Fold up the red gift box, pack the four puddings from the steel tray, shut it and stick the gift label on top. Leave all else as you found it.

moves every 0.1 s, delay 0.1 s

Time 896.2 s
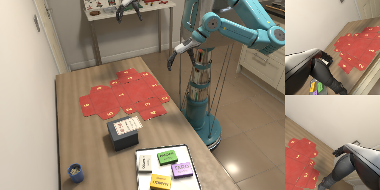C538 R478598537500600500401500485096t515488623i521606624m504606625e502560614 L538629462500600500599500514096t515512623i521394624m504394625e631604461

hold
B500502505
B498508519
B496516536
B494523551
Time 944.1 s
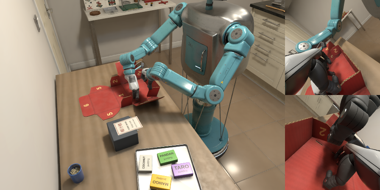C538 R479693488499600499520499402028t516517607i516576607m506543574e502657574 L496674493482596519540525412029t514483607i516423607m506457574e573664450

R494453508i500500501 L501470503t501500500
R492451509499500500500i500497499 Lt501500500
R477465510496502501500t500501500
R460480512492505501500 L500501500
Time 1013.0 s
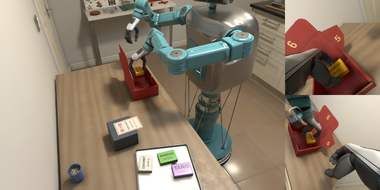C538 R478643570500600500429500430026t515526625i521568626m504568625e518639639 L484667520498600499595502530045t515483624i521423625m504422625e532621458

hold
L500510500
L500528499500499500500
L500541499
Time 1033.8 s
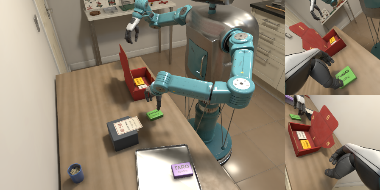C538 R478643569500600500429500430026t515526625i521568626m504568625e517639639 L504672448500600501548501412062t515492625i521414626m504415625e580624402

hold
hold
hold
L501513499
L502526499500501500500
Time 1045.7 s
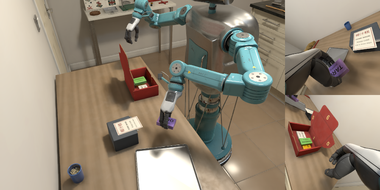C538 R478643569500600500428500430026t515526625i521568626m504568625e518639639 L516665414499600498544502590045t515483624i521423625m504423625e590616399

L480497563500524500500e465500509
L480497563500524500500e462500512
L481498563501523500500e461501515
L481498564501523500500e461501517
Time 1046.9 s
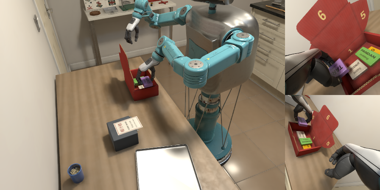C538 R478643569500600500429500430026t515526625i521568626m504568625e517639639 L495665491499600499595501531045t515483624i521423625m504423625e544618429

L492502519500500501500
hold
hold
hold
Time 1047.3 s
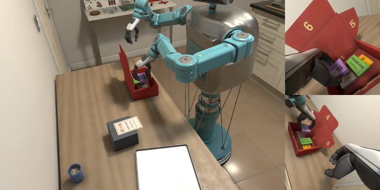C538 R478643569500600500429500430026t515526625i521568626m504568625e518639639 L491667501498600499595502531045t516483624i521423625m504423625e538619438

L500513499
L500527499
L500533499
L500529500
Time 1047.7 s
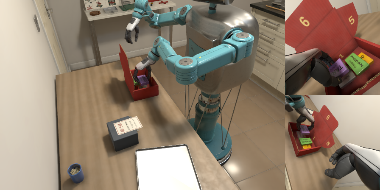C538 R478643570500600500429500430026t515526625i521568626m504568625e518639639 L491670500498600500595502531045t516483624i521423625m504423625e539622438

L500521500
L500513500t500492499i499505500m500503499
L500507500t500497500i500502500m500501500
Lt500501500i500499500m500499500
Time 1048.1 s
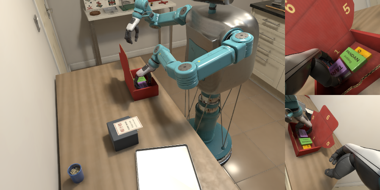C538 R478643569500600500429500430026t515526625i521568626m504568625e518639639 L491681500498600500595502531045t515483624i521423625m504423625e540628439

Lt500501500i500499500m500498500
Lt500502500i500498500m500498500
Lt500502500i500498500m500497500
Lt500505500i500495500m500496500
hold
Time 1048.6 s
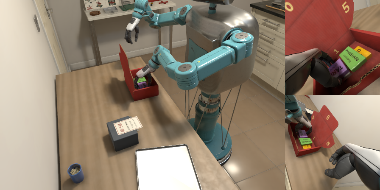C538 R478643569500600500429500430026t515526625i521568626m504568625e518639639 L491682500498600500595502531051t515486624i521421625m504420625e540628439

Lt500503500i500497500
L500490500e498491500
L501472500e497482498
L504458498500502500500t500493500i500506500m500506500e500476494
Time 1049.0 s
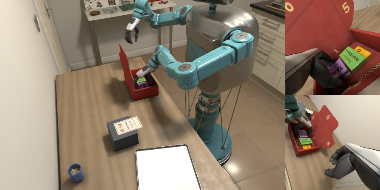C538 R478643569500600500429500430026t515526625i521568626m504568625e518639639 L491681500498600500595502531058t515490624i521417625m504417625e539627439

L508455494500505500500t500488500i500511500m500511500e505475487
L514457485500511500500t500488500i500512500m500512500e515475475
L522461474500518499500t500489500i500511500
L529464466500523499500t500497499i500502499m500501499
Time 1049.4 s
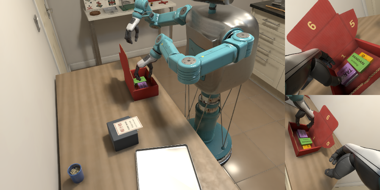C538 R478643569500600500429500430026t515526625i521568626m504568625e518639639 L493666498498600500597502526043t515482625i521424625m504424626e541617433

L532467463500525499500t500501500i500502500m500502500
L532469462500526498500t500501500m500501500
L532469462500526498500t500497500i500503500m500502500
L525475470500520499500t500498500i500502500m500502500
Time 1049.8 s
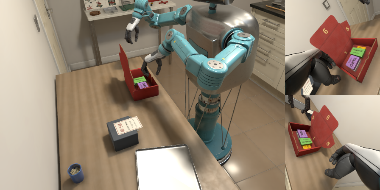C538 R478643569500600500429500430026t515526625i521568626m504568625e518639639 L506649482499600500599501489033t515478624i521430625m504430625e561611412

L512487485500510500500t500498500m500501500
L502497496t500495499i500503499m500502499
L499501500500501499500t500499500i500501500m500501500
Lt500496499i500503500m500502500
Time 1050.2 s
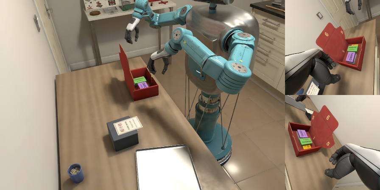C538 R478643569500600500429500430026t515526625i521568626m504568625e518639639 L512643474499600500596501471027t515475624i521433625m504431625e573609405

Lt499500500i500499500m500499500
Lt500501500i500499500m500500501
hold
Lm500501500 B497498497
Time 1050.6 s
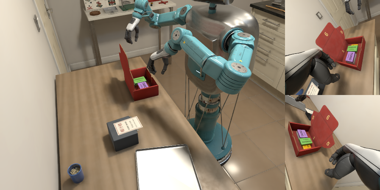C538 R478643569500600500429500430026t515526625i521568626m504568625e518639639 L512643474500600500595500470025t515473624i521433625m504432625e573609405

B488491489
B475481478
L502498504 B464473468
B457469462
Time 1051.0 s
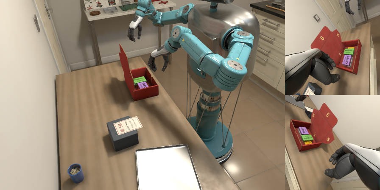C538 R484643582501600500425501433027t515526625i521568626m504568625e525639647 L514643485500600501594500466026t515474624i521433625m504433625e572609411

B455468460
B459471463
B467476470
B479484480
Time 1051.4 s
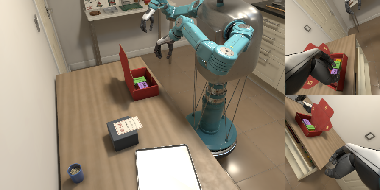C538 R504643614500600500418500442027t515526625i521568626m504568625e552639673 L523642515500600500590500455026t515474624i521433625m504433625e572609434

B491493492
hold
hold
hold
